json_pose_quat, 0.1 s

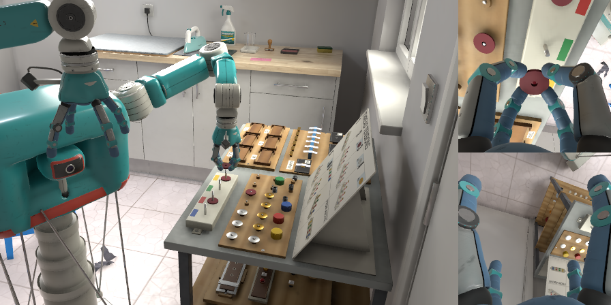R 438 -88 1156, 0 0 -100, 0 100 0, 126, tips 0 -73 123, 72 0 123, 0 72 123, -72 0 123. L 345 381 902, -1 0 -100, -8 -100 0, 26, tips 0 20 123, 20 0 122, 0 -20 123, -20 0 122. Base. Camera 1072 -431 1450, -60 68 -42, 75 67 2
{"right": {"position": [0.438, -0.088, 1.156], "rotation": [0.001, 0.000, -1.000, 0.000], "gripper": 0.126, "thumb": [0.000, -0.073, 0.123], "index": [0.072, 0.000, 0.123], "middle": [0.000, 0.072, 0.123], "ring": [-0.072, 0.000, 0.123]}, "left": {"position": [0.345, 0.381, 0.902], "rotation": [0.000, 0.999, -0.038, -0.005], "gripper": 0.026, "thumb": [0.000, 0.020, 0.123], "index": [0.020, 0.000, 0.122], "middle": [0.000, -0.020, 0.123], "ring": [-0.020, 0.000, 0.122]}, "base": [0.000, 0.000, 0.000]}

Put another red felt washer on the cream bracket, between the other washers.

{"right": {"position": [0.438, -0.088, 1.157]}, "left": {"position": [0.343, 0.361, 0.903], "rotation": [0.002, 0.999, -0.038, -0.005], "gripper": 0.012, "thumb": [0.000, 0.015, 0.121], "index": [0.015, 0.000, 0.121], "middle": [0.000, -0.014, 0.120], "ring": [-0.016, 0.000, 0.121]}}
